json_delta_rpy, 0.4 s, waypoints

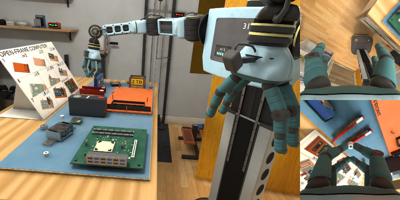R 392 -636 118, 17 6 -98, -32 95 0, 8, tips 19 -10 130, 19 14 130, -19 7 128, -19 -4 128. L 394 249 243, 0 0 -100, 0 -100 0, 112, tips 19 66 131, 19 -66 131, -19 -66 131, -19 66 131. Base. Camera 720 424 396, -52 -78 -35, -84 54 6

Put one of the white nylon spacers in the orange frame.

{"right": {"position": {"x": 1.0, "y": 0.4, "z": -0.3}, "rotation": {"roll": 0.1, "pitch": 0.0, "yaw": 0.0}, "grip": 0.00, "thumb": {"thumb_x": 0.0, "thumb_y": 10.0, "thumb_z": -4.5}, "index": {"index_x": 0.0, "index_y": -15.7, "index_z": -6.7}, "middle": {"middle_x": 0.0, "middle_y": -8.6, "middle_z": -4.1}, "ring": {"ring_x": 0.0, "ring_y": 9.5, "ring_z": -4.8}}, "left": {"position": {"x": 1.1, "y": 0.4, "z": -0.5}}, "base": {"forward": 70.5, "left": 76.9, "turn_left": -9.0}}
